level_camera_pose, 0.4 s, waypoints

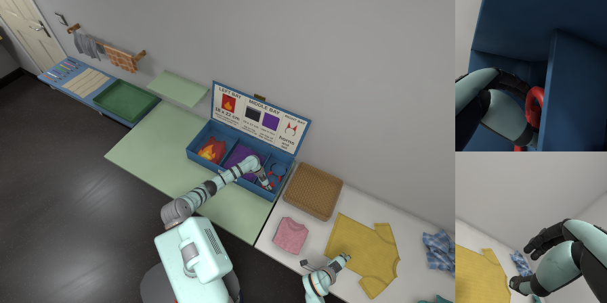R 452 1073 192, 43 87 25, 75 -50 43, 35, tips 12 16 105, 18 63 106, 3 63 105. L 242 1354 669, 34 92 19, -49 0 87, 62, tips 13 -4 105, 17 -78 106, 4 -78 106. Base. Camera 1385, 0 83 56, 100 -1 0
R613768298543587525575450543035t500500500i500500500m500500500 L560838417534592519451500587062t500500500i500500500m500500500 B500500500

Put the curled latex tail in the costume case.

L560840417535591520451499587046t500489500i499509501m500503500
